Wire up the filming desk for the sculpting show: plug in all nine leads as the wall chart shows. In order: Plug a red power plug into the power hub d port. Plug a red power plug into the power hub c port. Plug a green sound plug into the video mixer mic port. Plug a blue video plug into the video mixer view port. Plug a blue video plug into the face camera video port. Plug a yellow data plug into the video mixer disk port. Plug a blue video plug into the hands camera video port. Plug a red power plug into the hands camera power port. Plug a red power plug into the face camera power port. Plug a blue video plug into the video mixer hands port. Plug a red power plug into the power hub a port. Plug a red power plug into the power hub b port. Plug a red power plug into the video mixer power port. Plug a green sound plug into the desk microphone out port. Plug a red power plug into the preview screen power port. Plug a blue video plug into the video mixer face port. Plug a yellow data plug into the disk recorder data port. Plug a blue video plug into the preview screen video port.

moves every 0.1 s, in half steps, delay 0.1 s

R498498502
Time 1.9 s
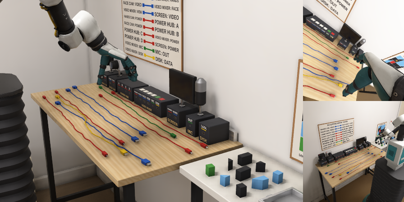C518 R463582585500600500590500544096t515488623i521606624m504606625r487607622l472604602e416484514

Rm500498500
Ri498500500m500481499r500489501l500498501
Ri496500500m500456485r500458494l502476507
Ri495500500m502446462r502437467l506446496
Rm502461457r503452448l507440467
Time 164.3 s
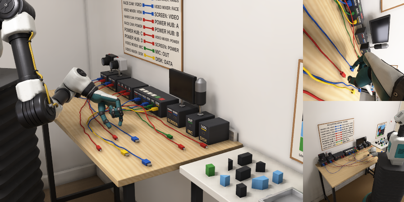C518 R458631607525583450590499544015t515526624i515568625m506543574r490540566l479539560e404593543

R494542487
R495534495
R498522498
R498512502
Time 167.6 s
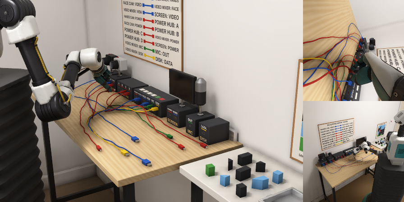C518 R446618683551583523457501591000t515536624i516558625m507545563r490543556l478541551e408602582

R485508624500496502500
R485512624
R489518624
R490524619
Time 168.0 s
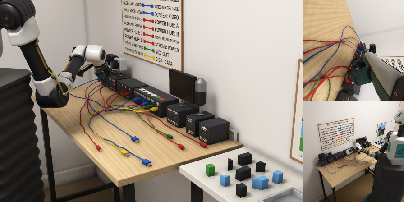C518 R442620714548584526451500587000t515536624i516558625m507545563r490543556l478541551e399597616

R495530611
R500536595
R506540570
R511540543
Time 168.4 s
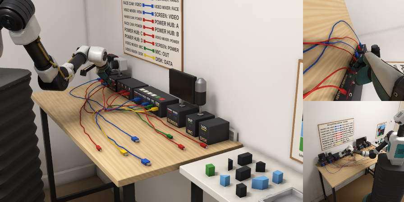C518 R442627734548584526451501587000t515536624i516558625m507545563r490543556l478541551e399589631

R510530521
R505512505
hold
hold
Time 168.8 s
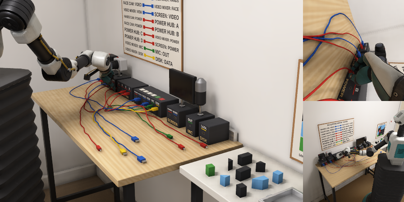C518 R444633741548584526451500587000t515536624i516558625m507545563r490543556l478541551e400583637

R498498498
Rt503512496
hold
hold
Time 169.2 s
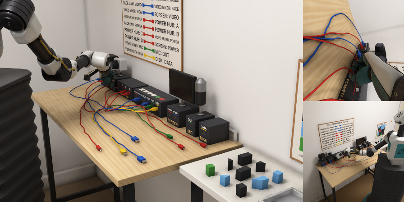C518 R444633741548584526452500587000t515536624i516558625m507545563r490543556l478541551e400583637

hold
hold
R497496494
hold
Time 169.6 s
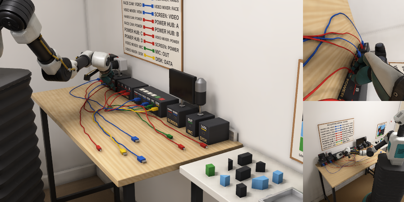C518 R444633741548584526452500587000t515536624i516558625m507545563r490543556l478541551e400583637

R497496496
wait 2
R496496501500502500500
R496494501500504498500
R496494501502504498500
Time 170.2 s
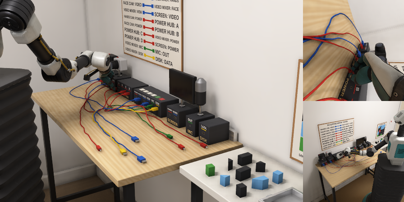C518 R444633740548584526452500588000t515536624i516558625m507545563r490543556l478541551e400584637

R498494500502504500500
hold
R500496500
R502498502
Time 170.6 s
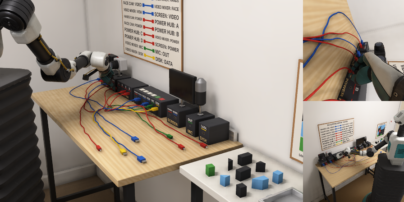C518 R444633741549583526454500589000t515536624i516558625m507545563r490543556l478541551e400584637

R504496501
R504494501
R502494502
R502496502
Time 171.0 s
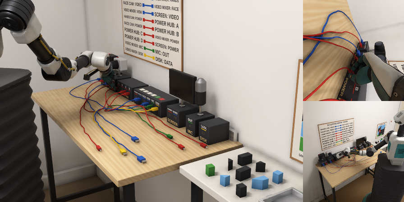C518 R445633741549583525454500589000t515536624i516558625m507545563r490543556l478541551e400583638

hold
R500496500
hold
hold
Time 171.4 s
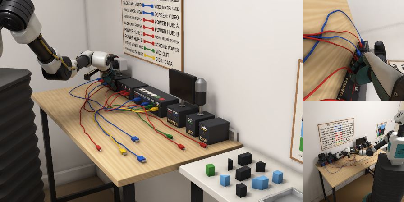C518 R445633742549583525454500589000t516536624i516558624m507545563r490543556l478541551e401582638

hold
hold
R502496500500498500500t503519493i503482493l500500501
R506494501500492500500t504528488i505474488
R508494501500490498500t504528487i505474487
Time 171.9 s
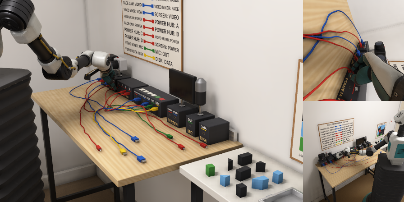C518 R446633742549583526453500588000t516536624i516557624m507545563r490543556l478541551e401582638

R513494502500490498500t503529487
R513496504500492500500l500500499
R515496506t502528487
R517496505
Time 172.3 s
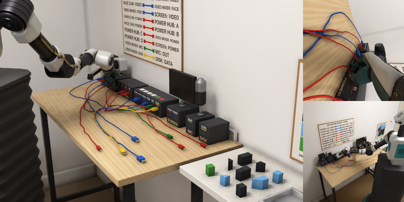C518 R447633742546584529447500585000t518537624i516557624m507545563r490543556l478541551e404580640

R519496507
R517498505
hold
hold
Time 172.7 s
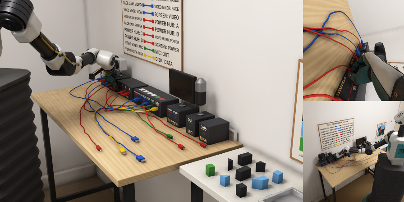C518 R448633743546584529447500585000t519537624i516557624m507545563r490543556l478541551e405579641

R506496501t499523490i504479490
R501496496t499509497i501492497
Rt500499500i500501500
R501492496t501497500i500502500
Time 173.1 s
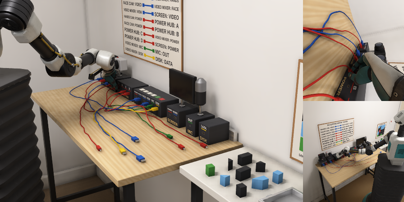C518 R448633743547584529447500585000t518537624i516558625m507545563r490543556l478541551e404580640

R494476479t501495500i500504500
R488458455t499492500i500506500m500500502r500499502l500499501
R489458425t497494500i499506500m500499507r500498506l501498505
R496466403i499503501m500499505r500499504l501499504
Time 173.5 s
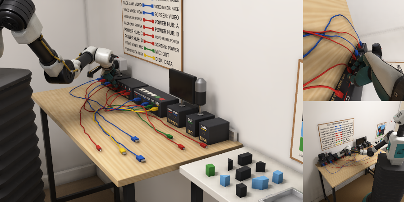C518 R447627737547583529447500585010t518530624i516565625m507545564r490542557l478541551e403585634

R503478388m500498505l501499506
R506484381t499499501m500499504r500498504
R507490375498506500500l500500504
R505492375498516500500m499500502l500500502
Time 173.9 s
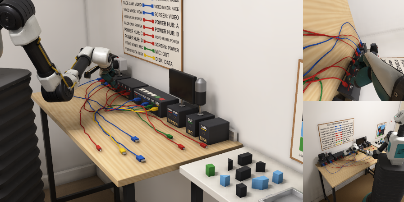C518 R448623713547583529448500585012t516527624i515567626m507542571r490540563l479539558e405597613

R505494377500526500500m499501502r500500502
R503494378500532500500
R502496380500536500500r500501501
R501496378498538500500m500501501
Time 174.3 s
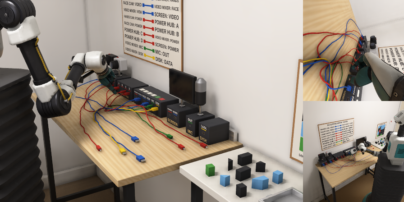C518 R450622683553583518468499595013t516527625i515567626m506543573r490540566l478539559e406603582

R501498378498540500500
R501498378500544498500m500500501
R498498381500546498500
R497498379498546498500t499500500
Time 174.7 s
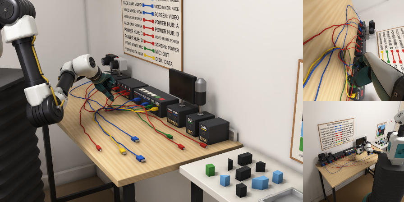C518 R450622660556583504494499600013t516527625i515567626m506543574r490540566l478539559e405601564

R498498381498548498500
R496500381500550498500
R496500381500550498500
R494500381498552498500
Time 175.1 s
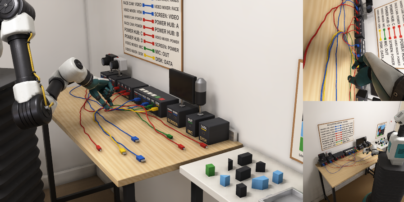C518 R450622630553583482533499594013t515527625i515567626m506543574r490540566l478539559e400592539

R494502383498554498500
R492506382498556498500
R492508382500556498500
R490510386500556498500
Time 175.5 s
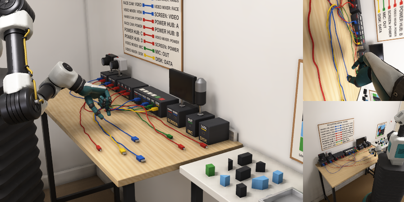C518 R448623604543583464567499575013t515527625i515567626m506543574r490540566l478539559e398581525

R491516400498554498500
R491522414498550500500
R494530440498538500500
R496534462498526498500
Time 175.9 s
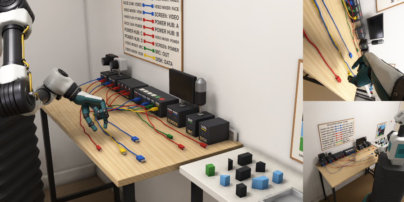C518 R446626586529583452586499550013t515527625i515567626m506543574r490540566l478539559e397576520

R495524483498514498500
hold
hold
hold
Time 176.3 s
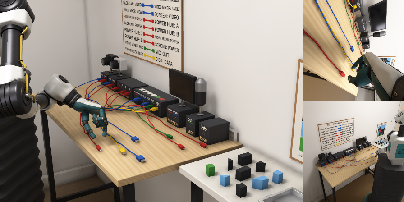C518 R445631583525582449590498543013t515527625i515567626m506543574r490540566l478539559e395576520

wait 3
R499500504
R499500506
hold
hold
R498500502
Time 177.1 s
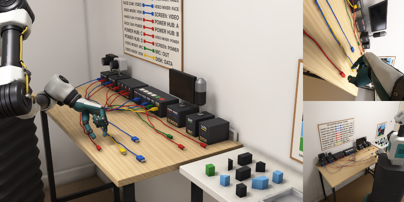C518 R446631583525582449590498543013t515527625i515567626m506543574r490540566l478539559e394577520

R493516497500502502500
R490534492
R493540493500502502500
R495534497500502502500
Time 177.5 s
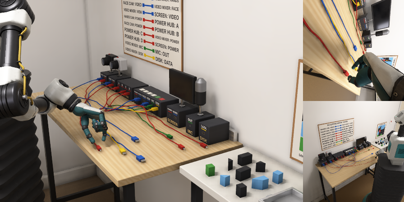C518 R445636582524583449591499542013t515527625i515567626m506543574r490540566l478539559e392577520

R498522500
R498510502
R499502504
hold
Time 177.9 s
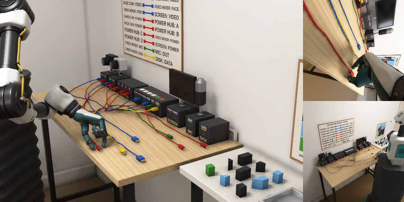C518 R444641581523583449591500541013t515527625i515567626m506543574r490540566l478539559e390579521

hold
Rt500506500i500494500
hold
R498498502t500506500i501493500
Rt500505500i501494500
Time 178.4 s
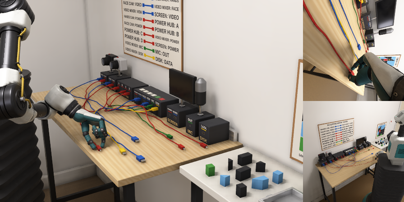C518 R444641581523583449591500541004t515533625i515561626m506543574r490540566l478539559e390579522

Rt501504499i501494499
Rt501510497i502488496m500500498r500500498l501500498
R498496502t501512496i502487495m500500497r500500497
R497474509498498500500t500507498i501493498m500500497r500500497l501500497
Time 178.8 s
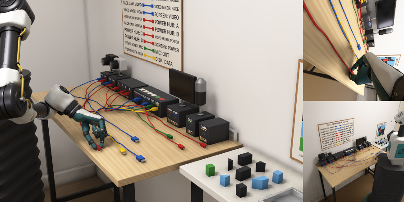C518 R444641581523583449591500541000t515535624i516558626m506543573r490540564l479539558e390579522

R497450519498494500500i501494498m500500497r500500497
R496434545500476500500m500500497r500500497l500500498
R494430572500458500500m500500497r500500497l500500498
R494440592500448500500m500500497r500501498l500501498
